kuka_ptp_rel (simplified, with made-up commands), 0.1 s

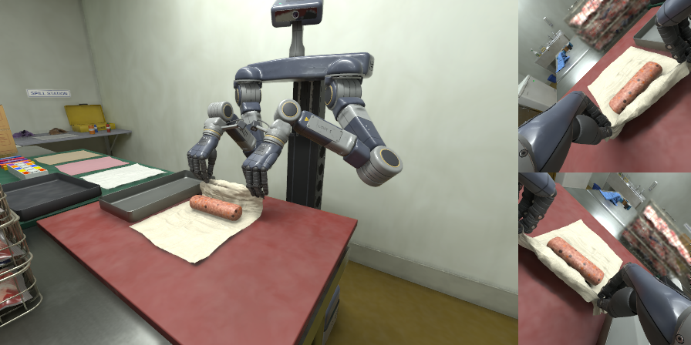R joints -53 28 42 114 -18 -96 -9, 467 -85 953, 1 0 -100, 99 16 1, 0, tips 14 40 125, 19 52 126, 4 45 124, -13 47 121, -27 49 110. L joints 43 50 -76 116 27 -91 45, 466 111 953, 1 0 -100, -99 14 -1, 0, tips 12 -38 126, 17 -50 125, 4 -48 126, -12 -47 122, -28 -49 109. Torso joints 594. Base. Camera 950 473 1206, -77 -56 -31, -58 81 0

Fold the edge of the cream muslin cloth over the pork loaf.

R: PTP_REL {A1 2.25, A2 3.70, A3 -0.81, A4 -2.98, A5 -1.41, A6 -1.66, A7 -1.71}
L: PTP_REL {A1 -2.11, A2 1.80, A3 2.44, A4 -2.80, A5 2.37, A6 -0.37, A7 -0.81}
